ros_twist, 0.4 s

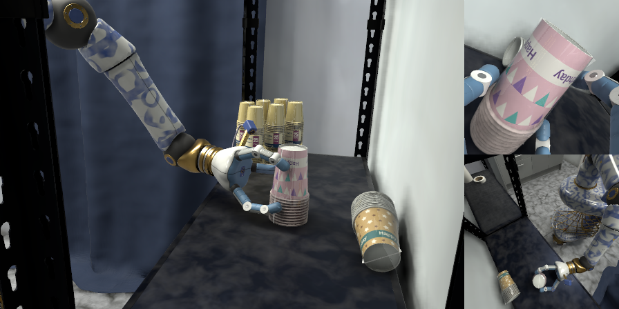R 233 647 75, 89 46 -8, 46 -88 9, 81, tips 0 -59 147, 38 21 147, -36 23 147. Camera 810 238 343, -85 44 -29, 46 89 2

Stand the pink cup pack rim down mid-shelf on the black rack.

twist: {linear: {x: -0.007, y: -0.007, z: 0.001}, angular: {x: 0.00, y: 0.00, z: 0.00}}
gripper: {position: 0.114}
thumb: {thumb_x: 0.000, thumb_y: -0.035, thumb_z: 0.000}
index: {index_x: 0.048, index_y: 0.033, index_z: 0.000}
middle: {middle_x: -0.047, middle_y: 0.026, middle_z: 0.000}
